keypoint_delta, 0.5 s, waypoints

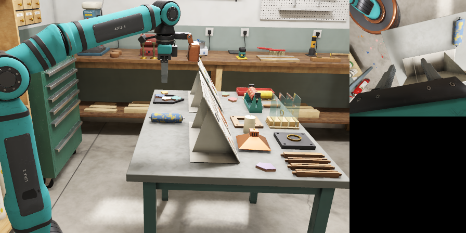R -32 281 1153, 0 100 0, 1 0 100, 68. Base. Camera 600, 1 36 93, 100 -2 0

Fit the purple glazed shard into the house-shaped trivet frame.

R702488449494499501509500500 B500500500
